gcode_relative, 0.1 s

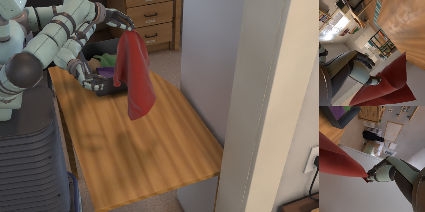R 516 -158 1240, 79 -28 -55, 34 94 0, 0, tips 13 39 105, 19 42 106, 2 38 105. L 408 -116 1003, 95 -30 -11, 31 95 0, 34, tips 13 -16 104, 18 -62 105, 4 -63 105. Base. Camera 372 -1352 1877, 15 76 -63, 98 -20 0

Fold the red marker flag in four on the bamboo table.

T2 G91 G1 X0.0 Y0.0 Z0.0 A0.0 B0.0 C0.0 S34.6
